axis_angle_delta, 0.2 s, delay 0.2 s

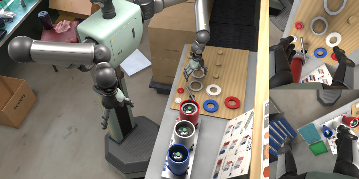R 383 -350 1368, -1 0 -100, 0 100 0, 126, tips 0 -75 145, 23 74 147, 0 74 147, -23 74 147. L 359 339 966, -1 -1 -100, 63 78 -1, 112, tips 0 66 145, 23 -64 147, 0 -64 146, -23 -63 147. Base. Camera 951 -729 2300, -48 43 -76, 76 64 -12

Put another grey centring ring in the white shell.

right position: 0.0 0.0 0.0; index: 0.0 0.0 0.0; middle: 0.0 0.0 0.0; ring: 0.0 0.0 0.0
left position: -1.8 4.2 -7.6; rotation: 0.07 -0.01 -1.00 2.6; gripper: 11.2; thumb: 0.0 0.0 0.0; index: 0.0 0.0 0.0; middle: 0.0 0.0 0.0; ring: 0.0 0.0 0.0
base: 0.0 0.0 0.0
